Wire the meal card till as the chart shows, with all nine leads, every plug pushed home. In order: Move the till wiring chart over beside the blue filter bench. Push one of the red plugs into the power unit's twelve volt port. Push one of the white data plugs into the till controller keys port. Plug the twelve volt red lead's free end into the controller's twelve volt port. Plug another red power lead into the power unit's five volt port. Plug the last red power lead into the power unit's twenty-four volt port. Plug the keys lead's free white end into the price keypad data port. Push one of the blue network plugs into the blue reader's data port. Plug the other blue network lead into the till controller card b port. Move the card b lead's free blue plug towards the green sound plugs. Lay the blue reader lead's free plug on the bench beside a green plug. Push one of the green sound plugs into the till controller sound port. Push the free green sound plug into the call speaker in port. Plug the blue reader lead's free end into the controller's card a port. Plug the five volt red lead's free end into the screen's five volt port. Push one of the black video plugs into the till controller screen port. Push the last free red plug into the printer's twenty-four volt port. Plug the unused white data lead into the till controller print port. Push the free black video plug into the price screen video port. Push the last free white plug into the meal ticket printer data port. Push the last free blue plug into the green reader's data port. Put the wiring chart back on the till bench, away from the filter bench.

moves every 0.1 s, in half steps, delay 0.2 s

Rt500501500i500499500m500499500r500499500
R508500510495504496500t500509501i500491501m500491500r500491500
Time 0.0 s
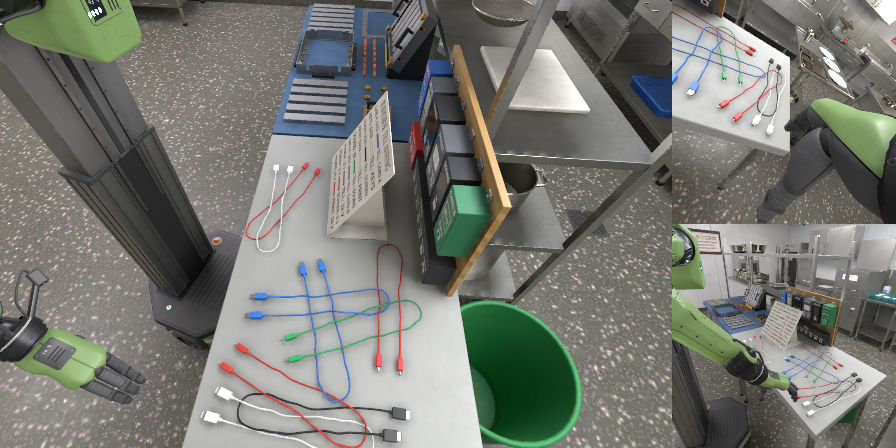C551 R409658293500600500594500465096t515488623i521606624m504606625r487607622e342553312

R521498521485510490500t500511501i500487501m500488500r500488500
R531494526479514487500t500515501i500486501m500488500r500488500
R541490528479518487500t500513500i500488500m500488500r500488500
R553482530477522488500t500512500i500489500m500488500r500488500
R569472533476528490500t500512500i500489500m500488500r500488500
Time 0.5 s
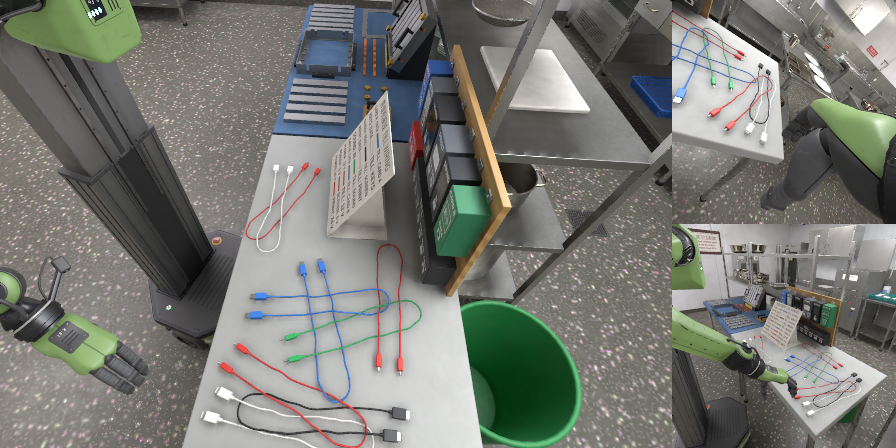C551 R416657297508599486589487457071t515504625i521589626m504591625r488591622e333566319

R581466535482532496500t500511500i500489500m500488500r500488500
R588464535491534500500t500507500i500497500m500498500r500495500
R591462536501530506500t502527494i500486497m500493498r500495500
R590462534510524510500t500500499i500498500m500499500
R587462536516516512500t501517496i500487498m500491499
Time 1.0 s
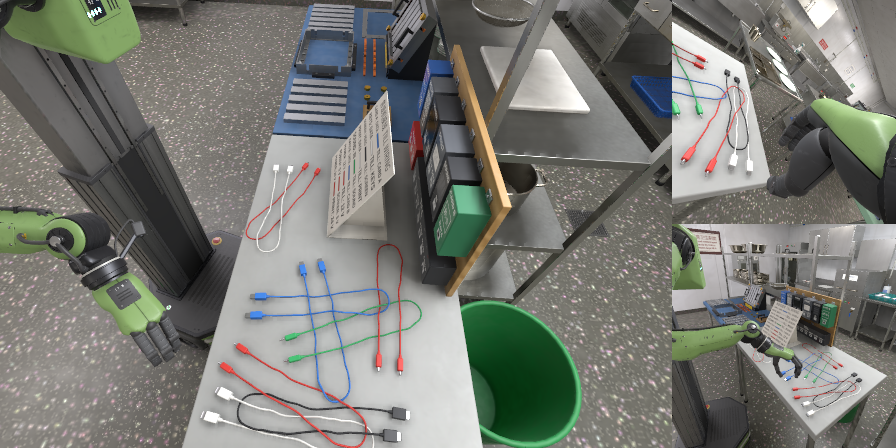C551 R437648306504596473573479435038t515523624i521574625m504578625r488577622e343606341

R582464541520510512500t499489502i500505501m500499501
R578462546523504512500
R576458549522500511500
R572454551522496511500t500495501
R568452552521492509500
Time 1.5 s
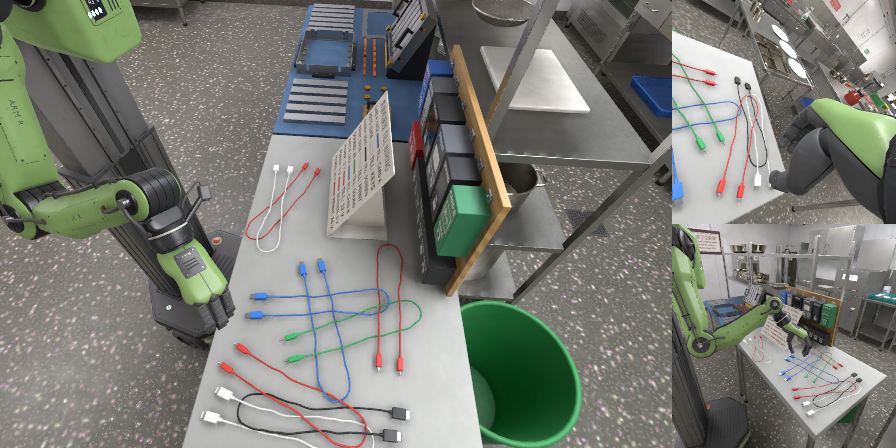C551 R457639317492599489569498427036t515522624i521573625m504574625r488575622e373619352

R563450552520490507500
R559450552518490508500
R549452546517490506500
R540458539514492504500
R526472527508496502500
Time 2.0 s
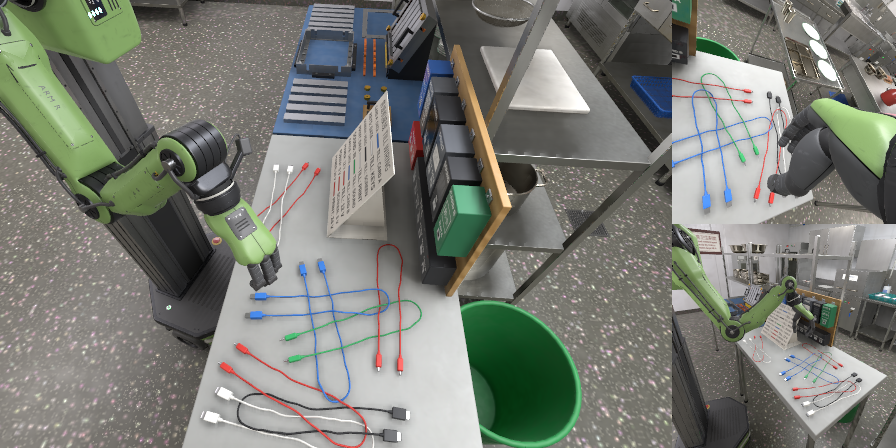C551 R475624333483598508574518435040t515519624i521574625m504574625r488575622e407614360

R510488510
hold
hold
hold
R501494502500500500500
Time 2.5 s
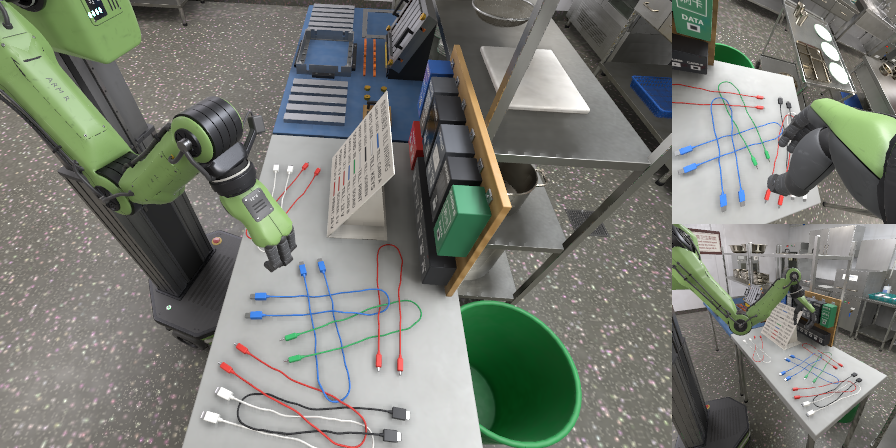C551 R478620336482598512575521438040t515519624i521574625m504574625r488575622e413612362

R501480502e500482500
R501466502e498466501
R500464500e497460502
R498474501e497470502
R500488500
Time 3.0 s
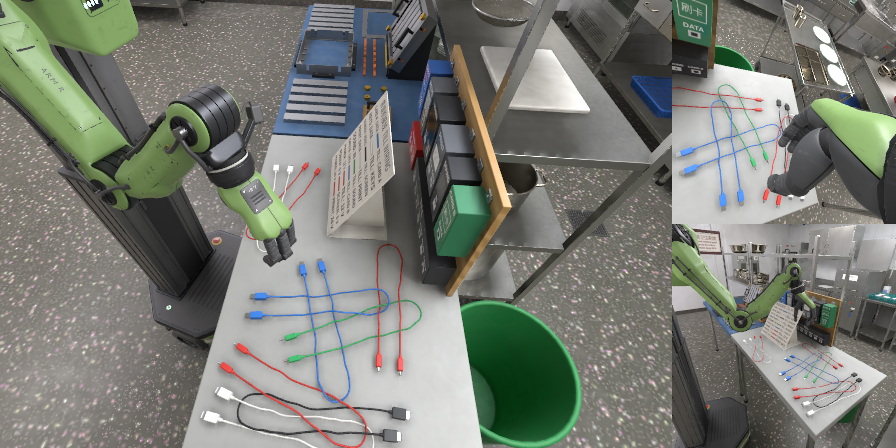C551 R479614336482598512575521438040t515519624i521574625m504574625r488575622e413606362

R500498500
hold
hold
hold
hold
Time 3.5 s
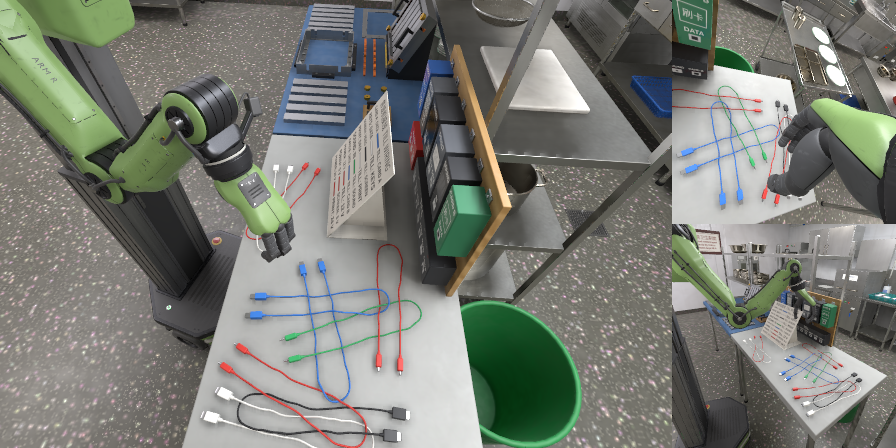C551 R478613336482598512575521438040t515519624i521574625m504574625r488575622e413604362

B500500505
B500500510
B500500510
B500500508
B501500513
B502500525
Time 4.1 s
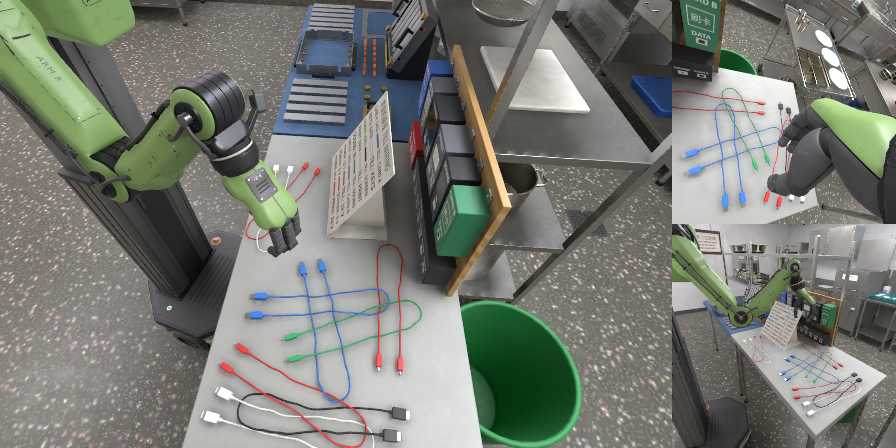C551 R481612339481598511577521440040t515519624i521574625m504574625r488575622e415604363

R503500501 B503500538
B504500550
B505500560
R501500504 B506500567
B506500572
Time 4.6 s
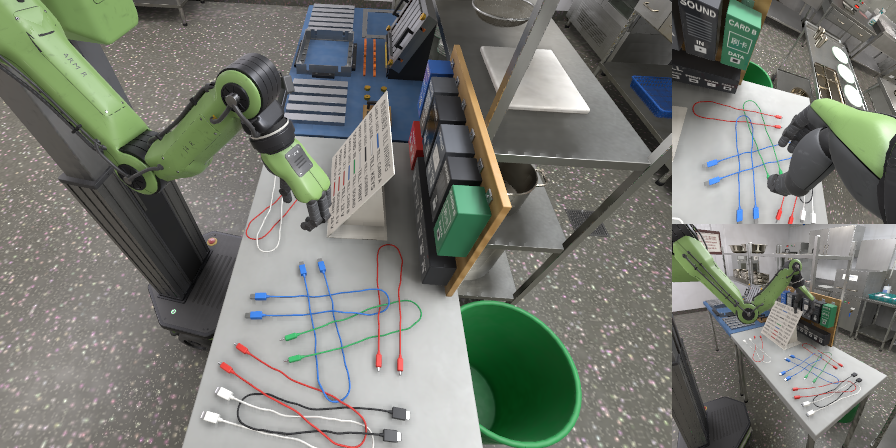C551 R497612357480598508585521452040t515519624i521574625m504574625r488575622e427604370

B506500574
B506500575
B506500572
B506500568
B505500560
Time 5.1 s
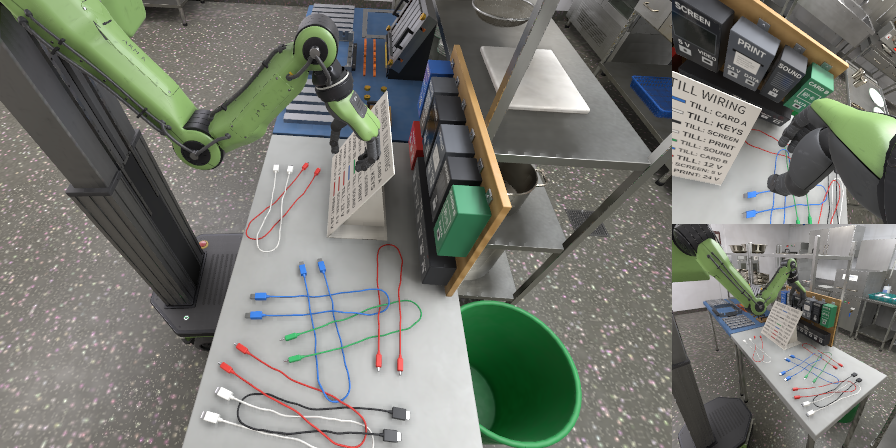C551 R517612395478598503595522478040t515519624i521574625m504574625r488575622e447604388

B504500551
B503500539
B503500527
R498498498 B501500513
hold
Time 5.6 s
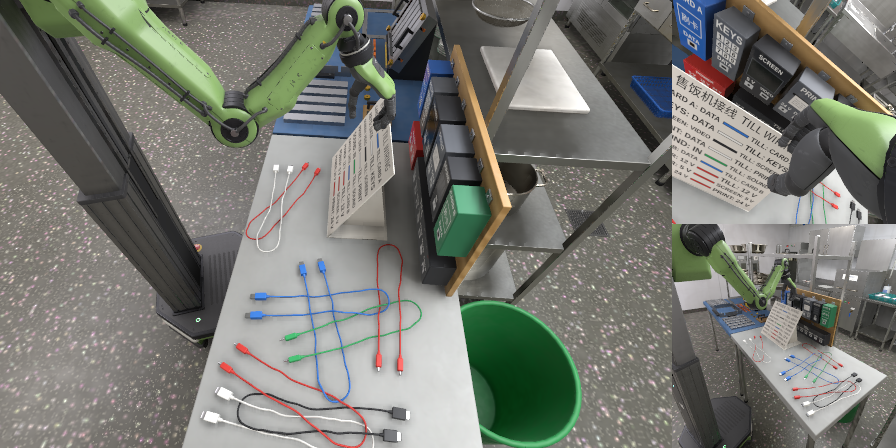C551 R524612421478598499597522495040t515519624i521574625m504574625r488575622e456604402

R498500498
hold
hold
R502500502
hold
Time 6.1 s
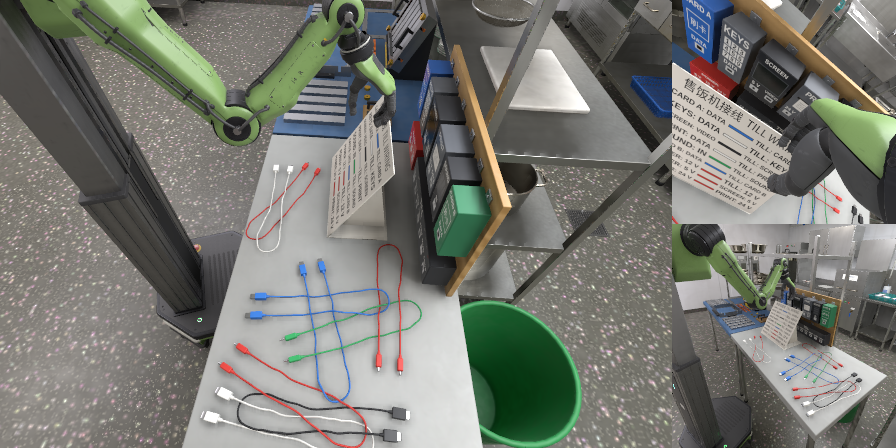C551 R524612421478598498598521495040t515519624i521574625m504574625r488575622e456604402

hold
hold
R520504513501500508500
R542508530502500516500
R559510542503498523500
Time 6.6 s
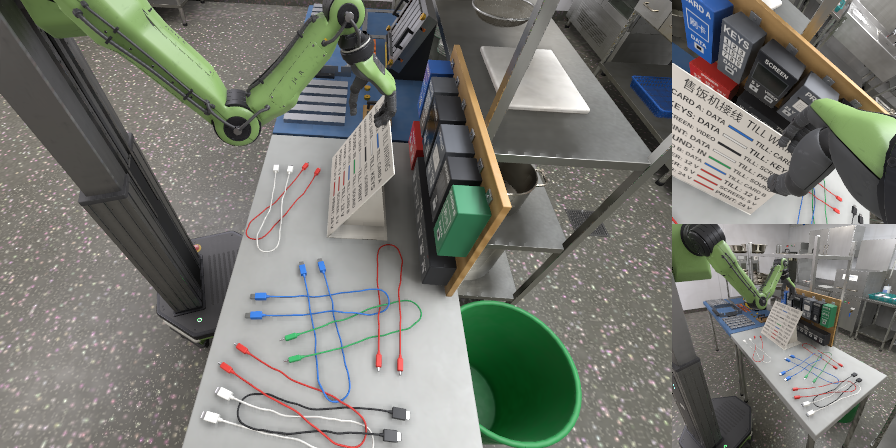C551 R526613422476597499597524495040t515519624i521574625m504574625r488575622e458603403

R564512547503498525500
R562504549503498525500
R556498546503500523500
R540508534502500516500
R524522519501500508500
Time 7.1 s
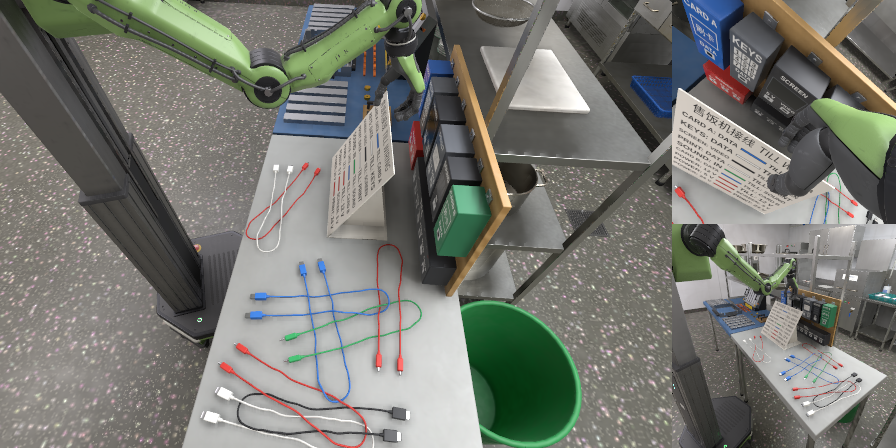C551 R541614435454589501589546497040t515519624i521574625m504574625r488575622e475583415

R511520510
R504506503500500500500
hold
hold
R502522498
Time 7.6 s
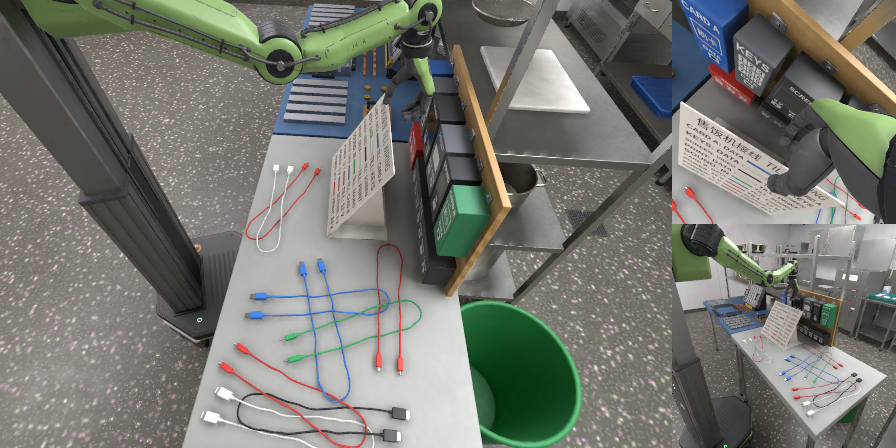C551 R544617437450587501587550497040t515519624i521574625m504574625r488575622e478578417

R505546495t500502500r500499500
R501560494t500501500i500499500m500499500
R497562496t500504500i500496500m500496500r500496500
R488554496t500504500i500498500m500499500
R482540500t501512498i500494499m500497499r500495500
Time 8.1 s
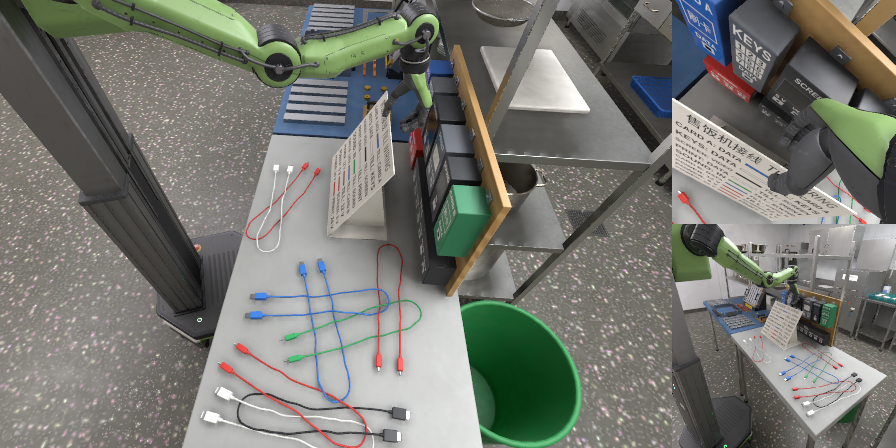C551 R545627436450587501587550497039t515520624i521574625m504574625r488574622e477579417

R484528502t500501500i500498500m500498500r500496500
R488520500t500506499i500496500m500497500r500495500
R492514501500502500500t499499501i500499501
R496508501t499502500i500496500m500495500r500495500
Rt500502501i500495500r500495500
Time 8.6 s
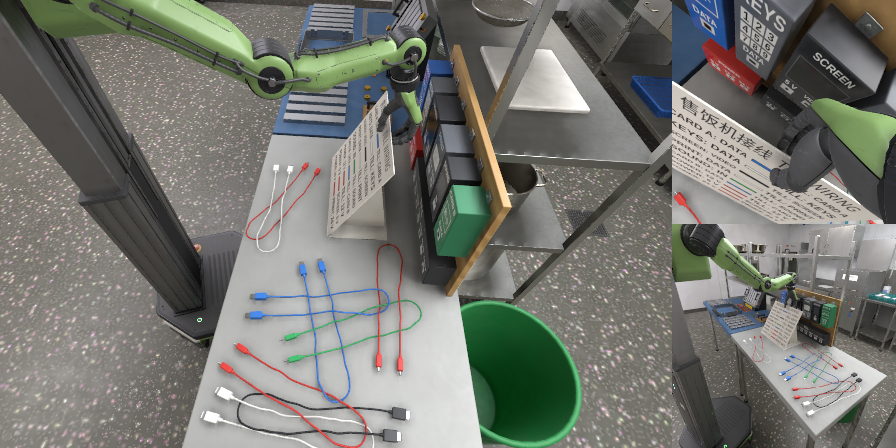C551 R541636436451587501587549497026t515528624i521568625m504570625r488567622e473585416

Rt500503500i500495500m500495500r500494500
Rt500504500i500495500m500495500r500494500
Rt500504500i500495500m500495500r500494500
Rt500504500i500495500m500495500r500494500
Rt500504500i500495500m500495500r500494500
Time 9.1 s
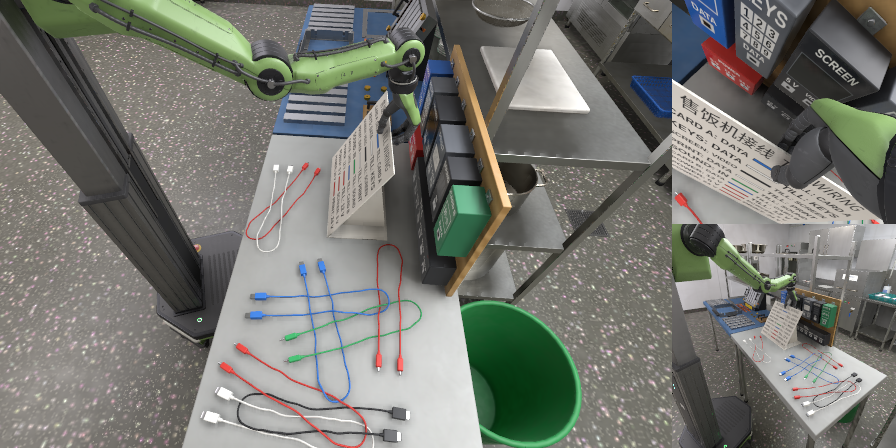C551 R541637436450587501587550496014t515532624i521561625m504562625r488558622e473586416

Rt500504500i500495500m500495500r500495500
Rt500504500i500494500m500495500
Rt500505500i500494500m500495500
Rt500499500m500495500
Rt501510497i500495498m500498499r500497499
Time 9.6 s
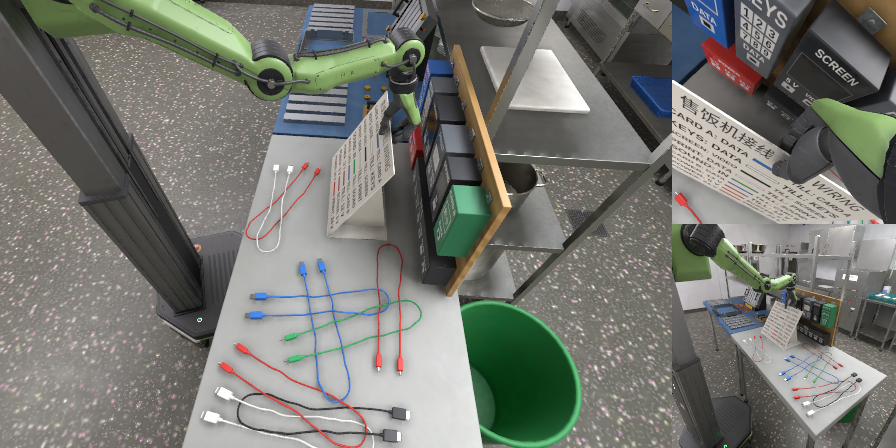C551 R541637436450587501587550497002t515537625i521553626m504554625r487552622e473586416

Rt502520492i499490495m500497497r501496498
Rt503529486i499486492m500495496r501495498
Rt503527487
Rt503527488i497485493m501494497r501495497
Rr501495497
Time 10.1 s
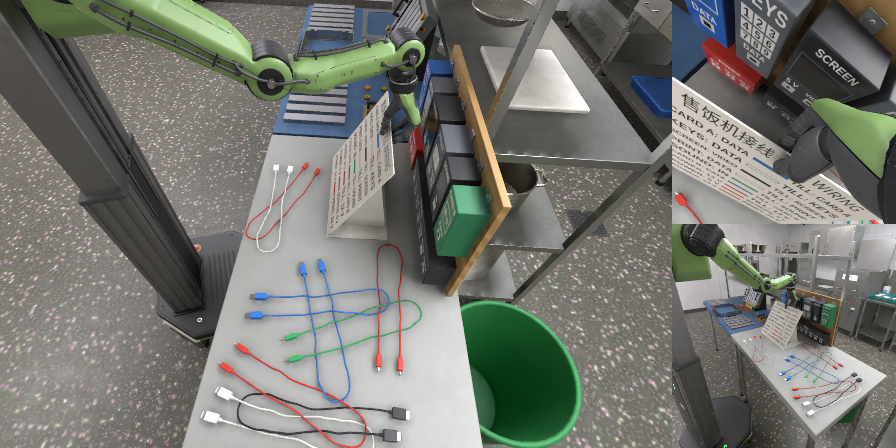C551 R541637436450587501587550497000t517539624i527551625m504552624r488551622e473586416

R498498500
R496496499i492485493m500495498r500496498
R494492501
R488482502
R482472502
R478466501
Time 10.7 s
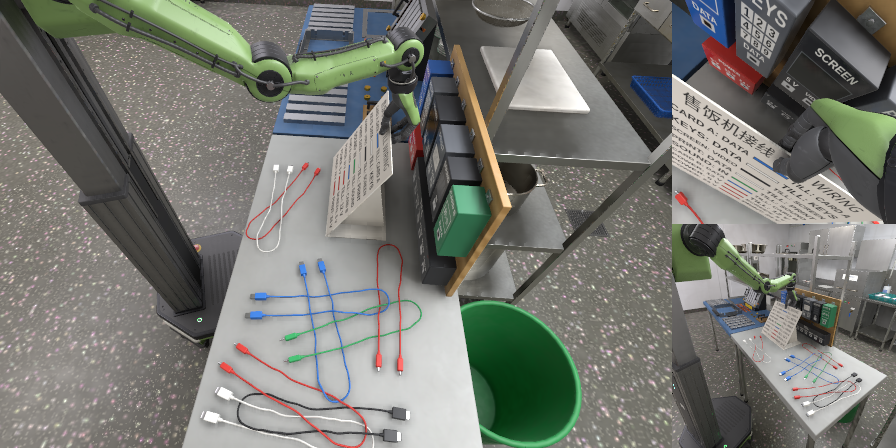C551 R540636436450587501587550497000t515540624i518552625m504552625r487551622e472588416

R476466501
R478464501
R480468501
R486476500
R490486501500500502500t503526488i503482492r501500500
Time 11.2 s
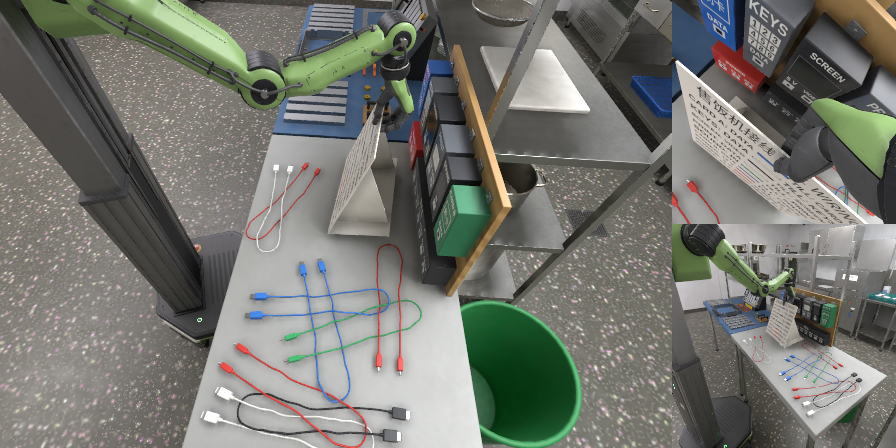C551 R534627437451587502587549497000t515539624i517552625m504551624r488548620e468592415

R496492501
hold
hold
hold
B498500505
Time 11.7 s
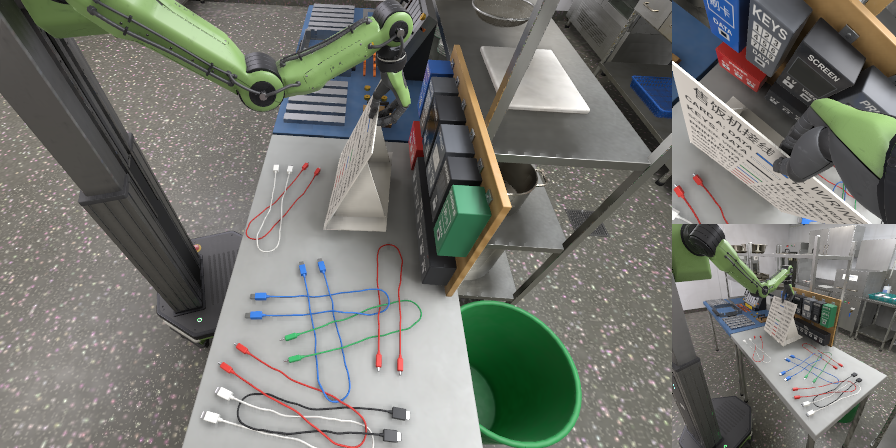C551 R532625437450587502587550497000t516539624i519552625m504551624r488549621e468592415

Rt501526488r499500500 B492500518
R498498502 B484500534
B477499549
R493494503500498500500 B473499560
B470498566
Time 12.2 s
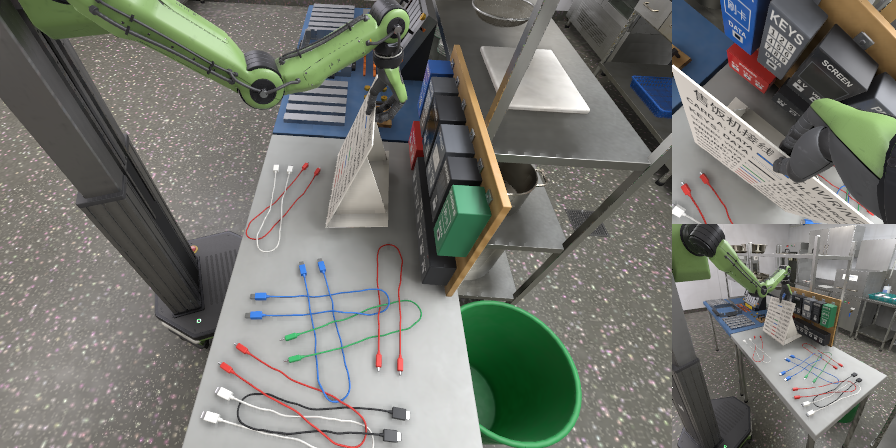C551 R528625446450587498587550503000t516539624i519552625m504551624r488550621e464592422

R498498501 B468498568
B468498568
B471498562
B475499554
B481499541
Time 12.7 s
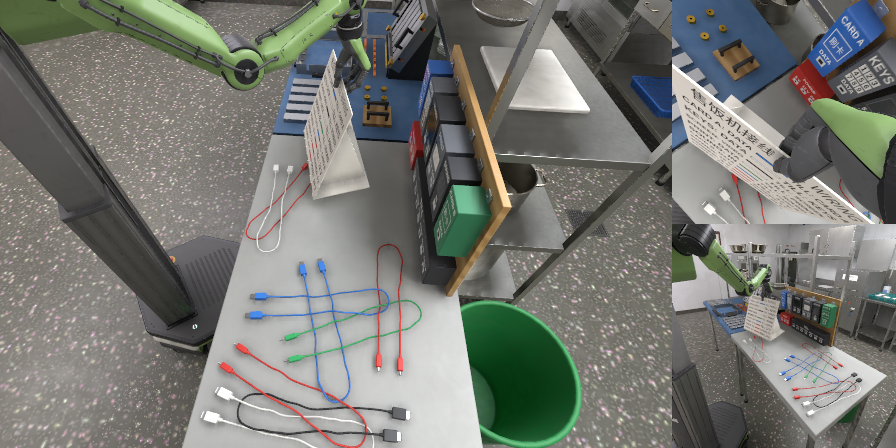C551 R505625477452587485583550525000t515539624i519552625m504551624r487550621e449592438

R503500499 B487499528
B494500512
R506500499500502500500
hold
Rt500526488r500498500
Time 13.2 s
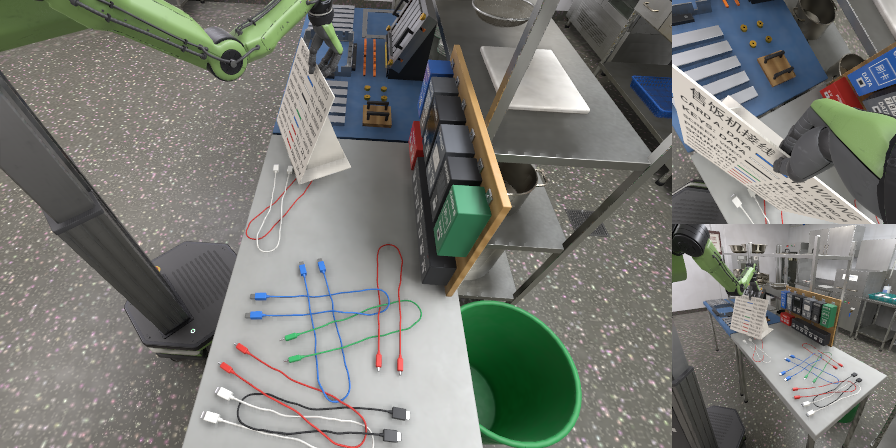C551 R492625489454587480580550534000t515539624i519552625m504552624r487550621e443592442

hold
hold
R495498504500492500500
R496498507500484500500
R494498510500480500500r501497499
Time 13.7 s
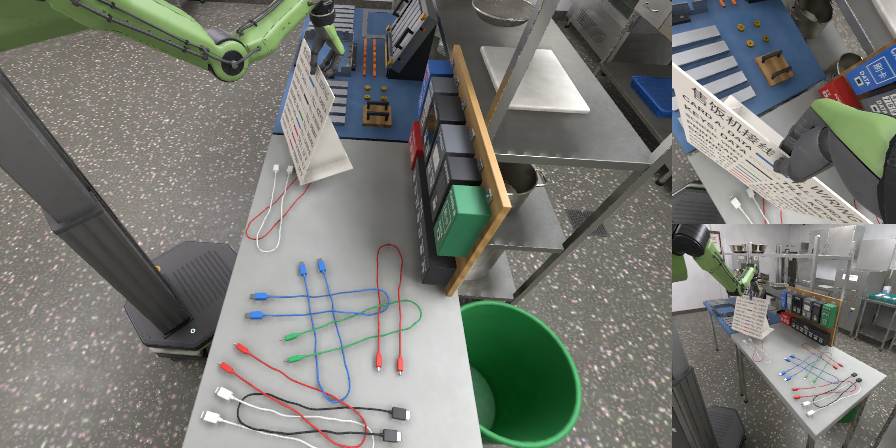C551 R493625488455587480580550534000t515539624i519552625m504552624r487550622e443592442

R491498511500478500500
R487498513500476500500
R486498515500472500500
R488498516499470502500
R488500516499470502500
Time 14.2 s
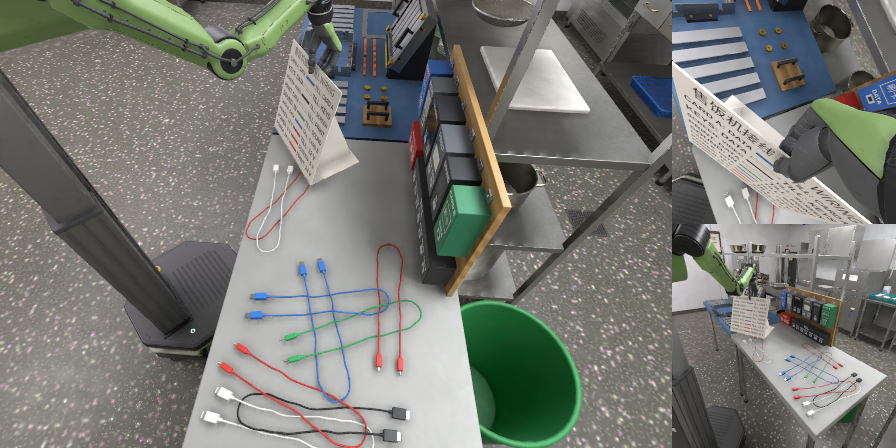C551 R491625490459587472572549548000t515539624i519552625m504551624r487549622e442592444

R486500515500468500500
R484498514500466500500
R483498515500466500500
R485498516500466500500
R485500516500466500500
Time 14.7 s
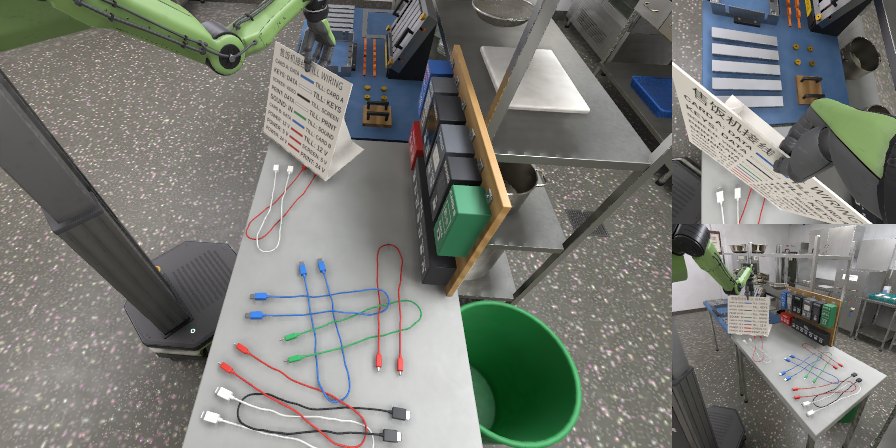C551 R488625494469587461555550567000t515539624i519552625m504551624r488549622e440591447

R486500515500466500500
R485498512499468502500
R484498514499468502500
R485498512500470500500
R488498511500472500500t499526488i500482491m500496498r500498499
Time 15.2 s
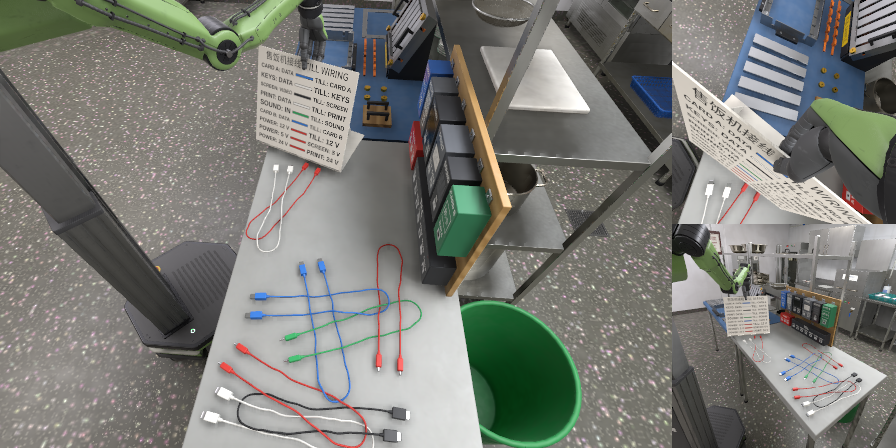C551 R484625498484587453528550582000t515539624i519552625m504551624r488549622e438589452

R488498511500474500500
R489498510500476500500
R490498508500480500500i498486494
R491498506499484502500
R495498504499490502500
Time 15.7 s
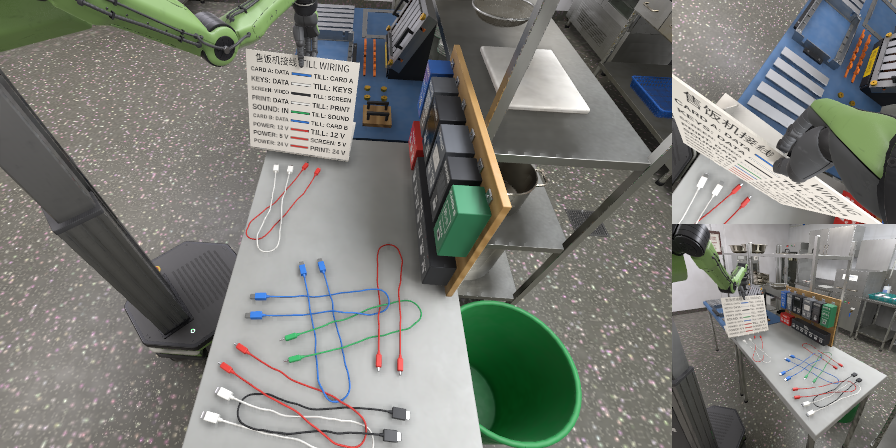C551 R481625501497587451507550587000t515539624i523551625m504551624r487550622e436589454

hold
R500500500500500500500
hold
hold
hold
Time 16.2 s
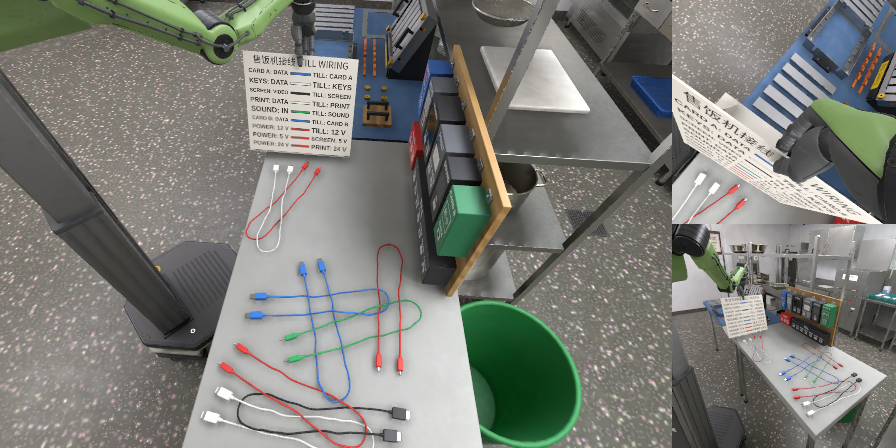C551 R481626502500587450501550587000t515539624i523551625m504552624r487550622e436589454

R501496498
hold
hold
R501498498
hold
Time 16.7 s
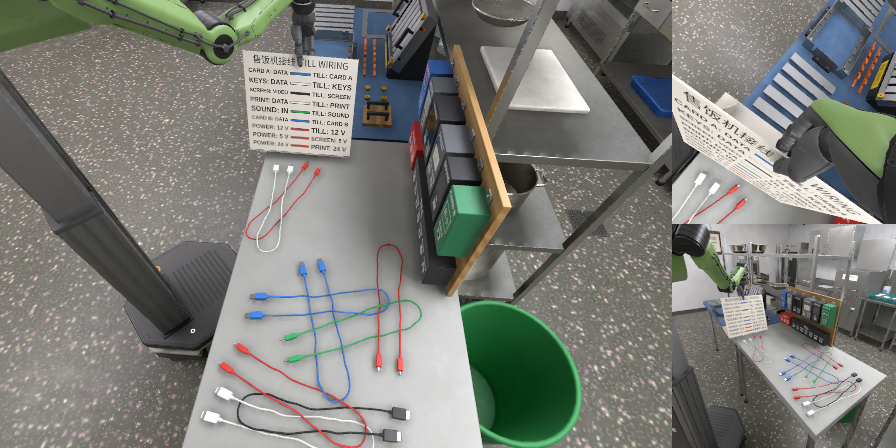C551 R481625502500587450501550587000t515539624i523551625m504552624r487550622e436589454

hold
R502506501r501496498
R505514503
R508520505
R510520506
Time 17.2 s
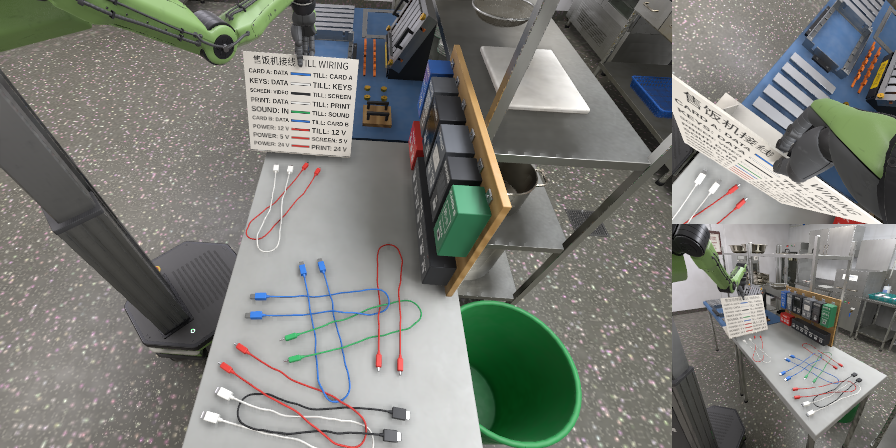C551 R481627502500587450501550587000t515539624i523551625m504552624r487550622e436588454

R506518509500500500500
R504516512
R502512520
R502510527t500527487i496485492m501496498
R498512532
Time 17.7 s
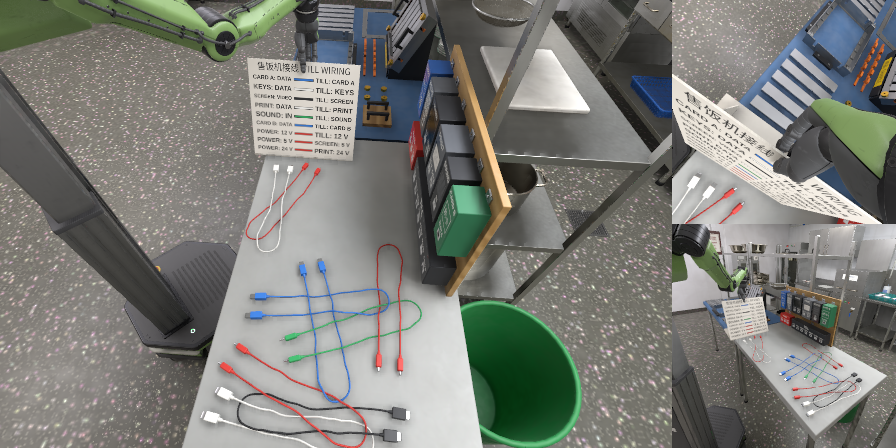C551 R483632504500586450501550586000t515539624i523552625m504552624r487550622e437586456

R498514532
R498512529500500500500
R498512525
R497512519
R496510514
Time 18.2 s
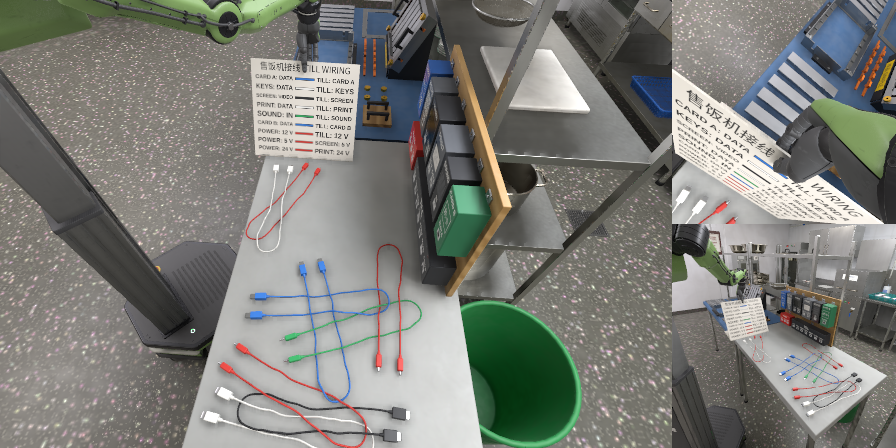C551 R483635512499587450501550587000t515539624i524552625m504552624r487550622e439578460

hold
hold
hold
Rt500514495i497492497m500498499r501498499
Rt500501500i500500501m500499500r500499500
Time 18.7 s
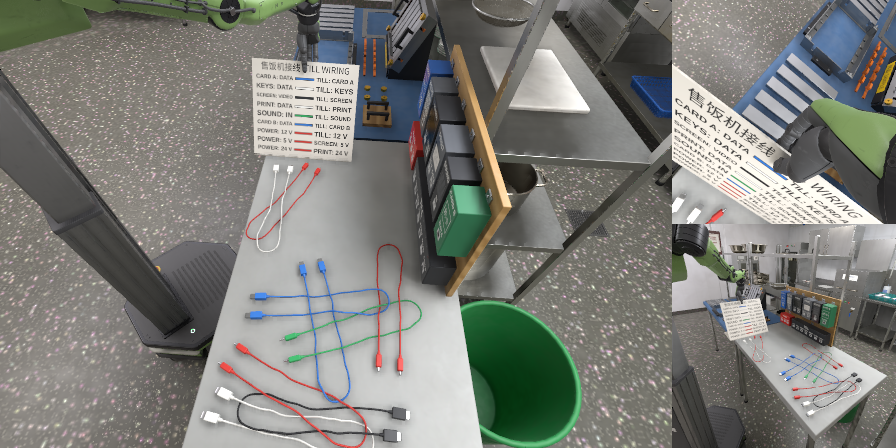C551 R483637515499587450501550587000t515539624i524552625m504552624r487550622e441573463

Rt500499500i501501500m500502500r500502500
Rt500498500i501503500m500503500r500503500
R500502500t500497499i501504499m500504500r500504500
Rt500493499i500509499m500509500r500510500
Rt500483500i500517500m500516501r500520500
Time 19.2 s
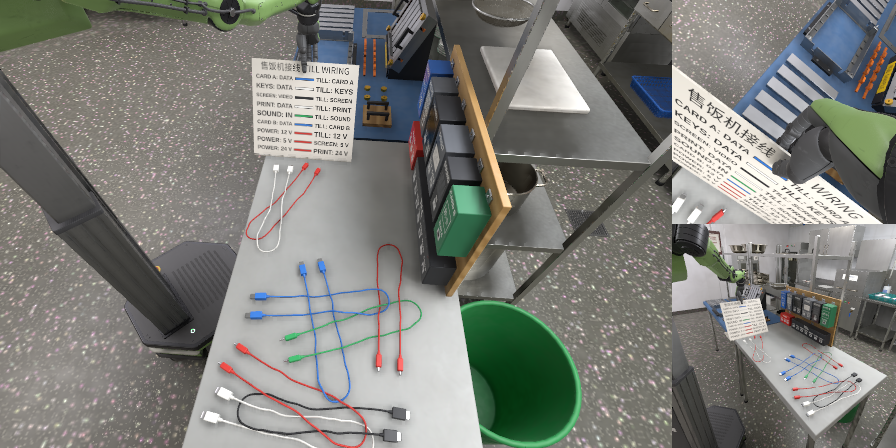C551 R482637515499587450501550587004t515536624i524555625m504555625r487553622e440574463

Rt500487500i498515500m500515500r500517500
Rm500510500
Rt500498500i497503500m500504500
hold
hold
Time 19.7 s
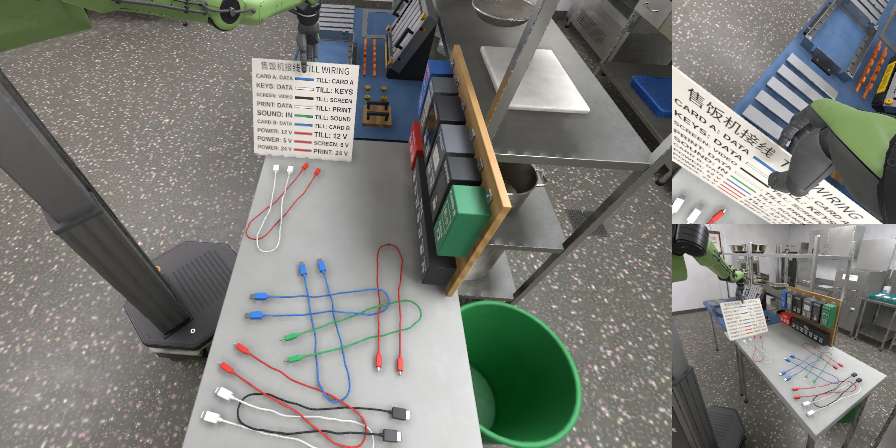C551 R482637515499587450501550587035t515521624i522572625m504572625r487572622e440573463

hold
hold
R498490503t500498500i500502500m500502500r500502500
R498478506
R496468510502500501500
R494464510
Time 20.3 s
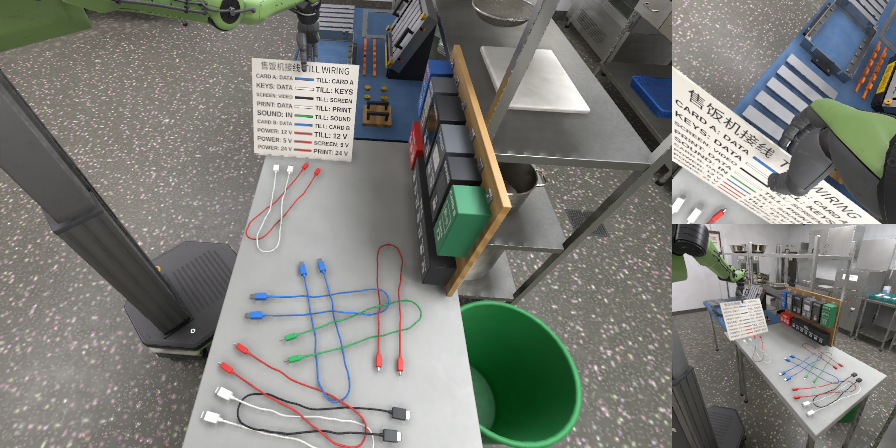C551 R482635515499587450501550587039t515520624i521573625m504574625r487574622e440573463

R490460505
R488456500
R487460494501500503500
R486468489
R491482492
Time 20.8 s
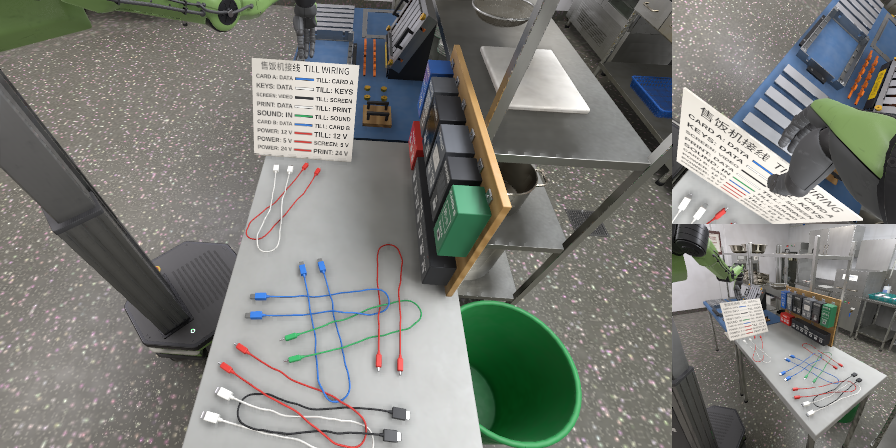C551 R480624516498587451500549587040t515519624i521574625m504574625r487575622e438575463

hold
hold
hold
hold
Ri500501500
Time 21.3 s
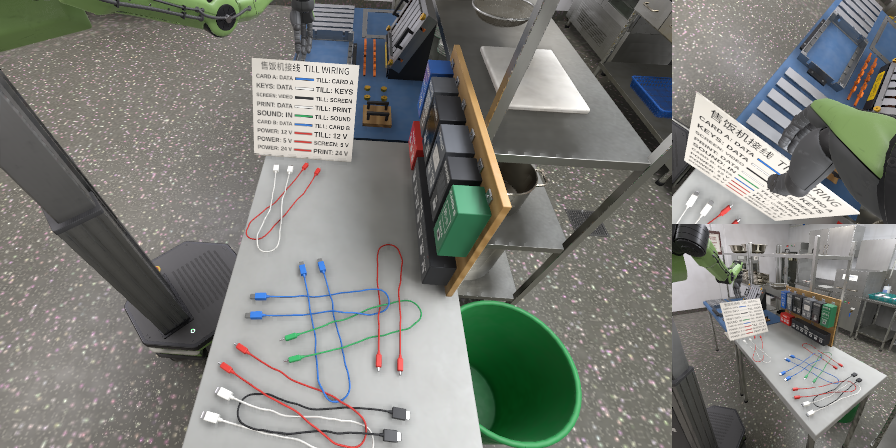C551 R479622515498587451500549587040t515519624i521574625m504574625r487575622e437577463

Rt500497501i500505501m500496498r500499499
Rt500487502i498515502m500483488r501487494
Rt500477500i496524500m501471468r502470476
Rt500474498i495525497m502476459r503468456
Rt500481497m502488465r502482458
Rm501498481r501495473
Rm500500492r500501488
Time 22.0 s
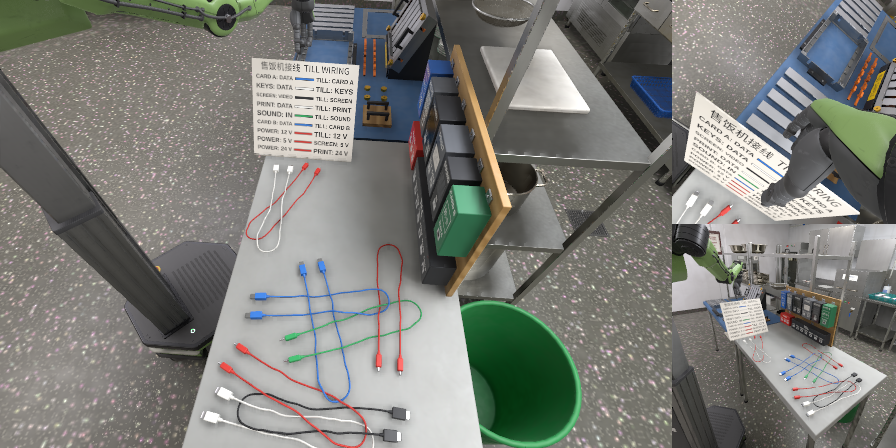C551 R479622515498587451500549587059t515498625i517598626m505546594r489544596e437577463

Rr500500494
Rr500500496
hold
hold
hold
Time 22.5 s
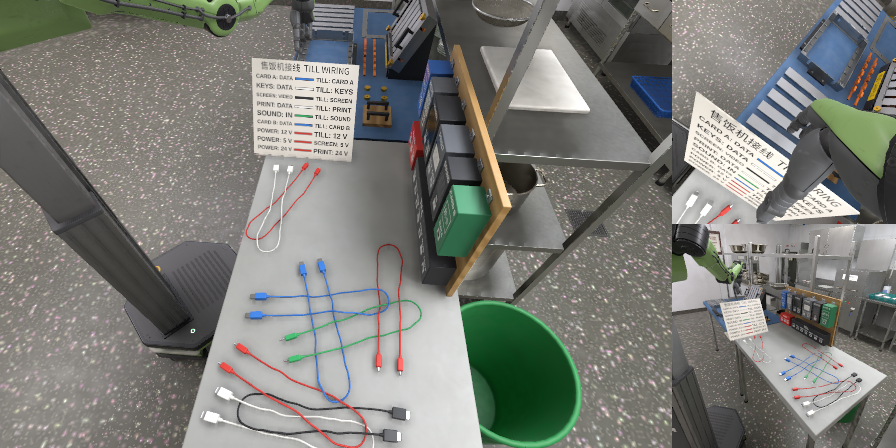C551 R479622515498587451500549587072t515488623i516605624m506544574r490540567e437577463

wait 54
R503494495512510493500t500504501i499496501
R506492487524520485500t500515502i499484502
R509498468532526480500t500516501i500482501
R516504449532530475500t500513500i500486500
R523514427532532473500t500510500i500488500
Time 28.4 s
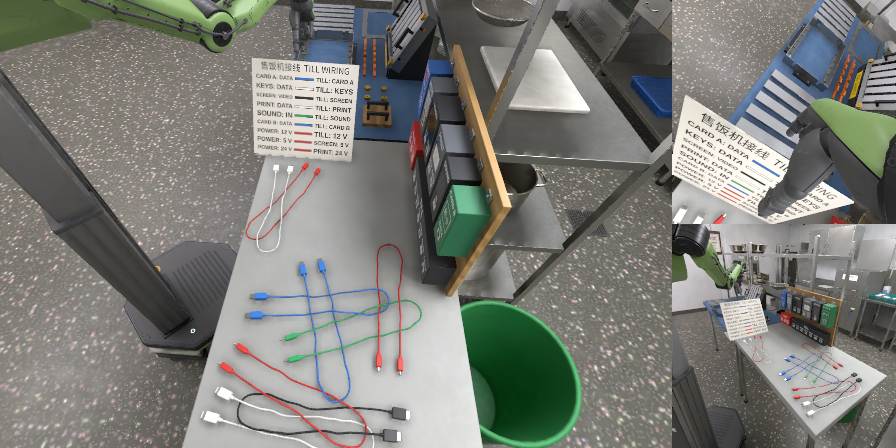C551 R480621513501594465515534593052t515500625i515591625m506544574r490540566e432589456

R527522413529532469500t500514500i500487500
R529526402526528467500t500514500i500487500
R531528396520524465500t500511500i500488500
R529528395516518463500t500509500i500496500
R529528395513512461500t500507500i500496500
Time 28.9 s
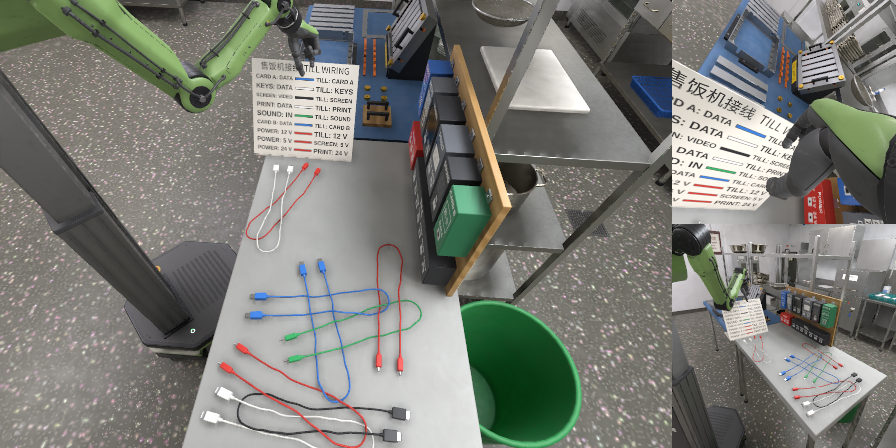C551 R488627490523596488546500589024t515519624i515572625m506544574r490540566e420612430

R526528396508504458500t500503499i500493499
R524530395504498457500t500501500i500498500
R519534396502490456500t501507499i501494499
R515534395499482454500t501517496i502486496m500500497r500500497
R503534398497472456500t500502500i500498500m501500500r500501500
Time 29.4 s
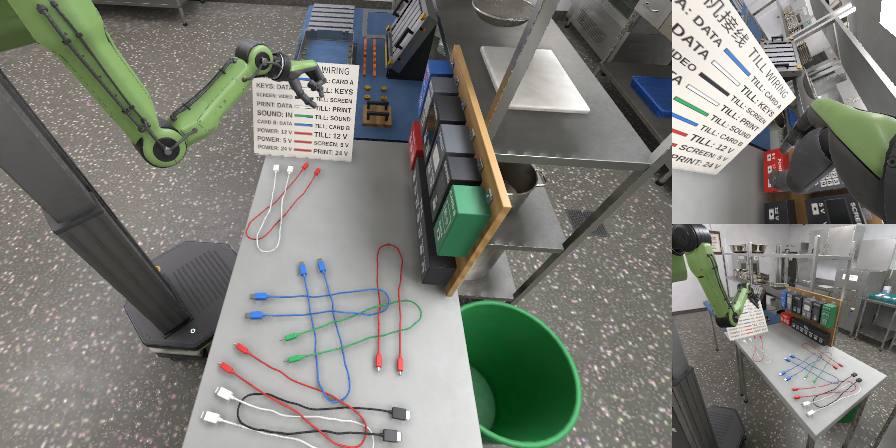C551 R495635462558581494542476587014t515526624i516567625m506544574r490540566e410618391

R491534402497464460500t499494501i499506501m500500501r500500501
R479530406495458466500
R470528412495454471500i499505501
R461524416496450476500
R452518415497448482500
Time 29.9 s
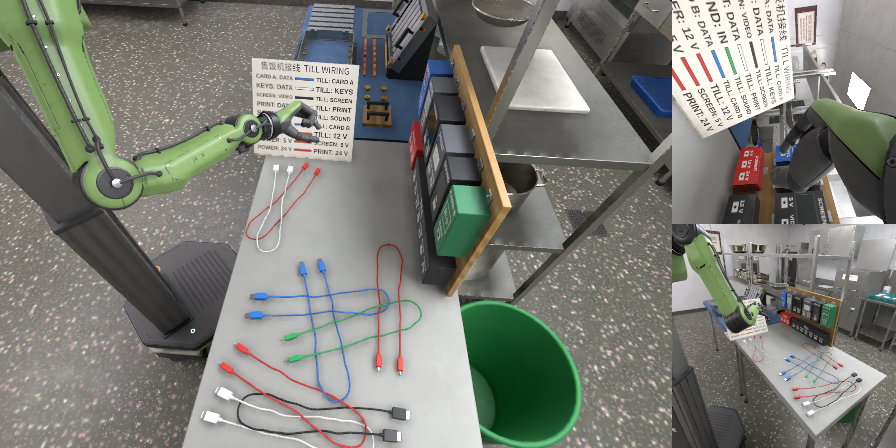C551 R493642438580558514505470595014t515526624i516567625m506544574r490540566e409606357

R446512413496446488500
R444504410497446493500
R447496409498446499500
R449486408499448502500
R458480414498452503500
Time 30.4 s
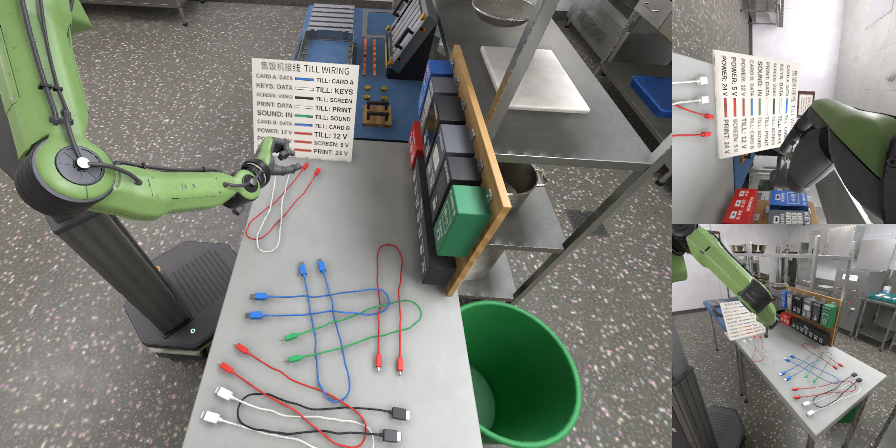C551 R477645413567550555451475583015t515525624i515568625m506544574r490540566e420575332

R466474419497456505500
R477470428496462507500
R487472439496468507500
R494482465496480502500
R499492490
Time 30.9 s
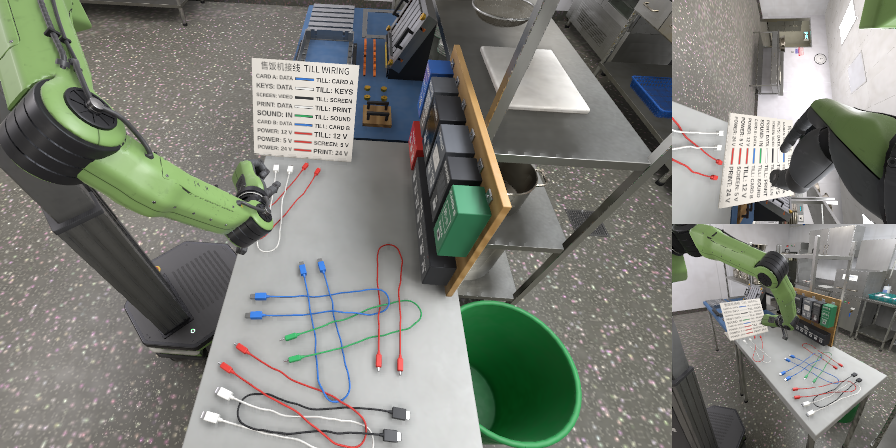C551 R468639392539555574423474559015t515525624i515568625m506544574r490540566e434557331

hold
hold
hold
hold
B501500502
